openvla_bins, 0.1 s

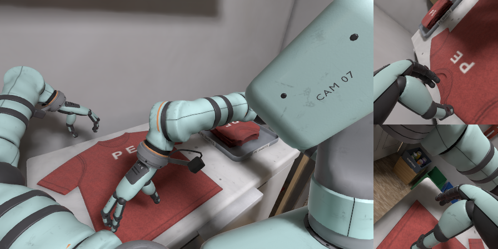R -103 178 377, -5 86 52, -78 29 -55, 81, tips 13 -8 104, 18 87 105, 3 88 105. L -337 23 613, -4 85 52, -78 30 -55, 45, tips 13 -11 104, 18 -68 106, 4 -68 105. Base. Camera 447, 5 -86 -51

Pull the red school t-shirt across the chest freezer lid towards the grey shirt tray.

128 131 130 128 128 128 197 128 131 128 128 125 128 128 126 128 128 131 130 128 128 128 147 128 128 128 128 128 128 128 128 128 128 128 128
